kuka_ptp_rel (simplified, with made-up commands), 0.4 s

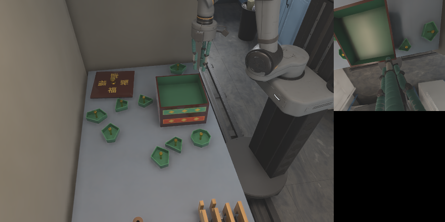R joints -11 69 7 124 -11 62 -98, 367 -168 181, 4 10 -99, 33 -94 -9, 29. Torso joints 743. Base. Camera 792 654 856, -22 -65 -73, -95 31 0

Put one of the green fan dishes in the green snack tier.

PTP_REL {A1 -0.65, A2 4.74, A3 13.22, A4 -6.81, A5 -0.59, A6 -10.54, A7 0.44}
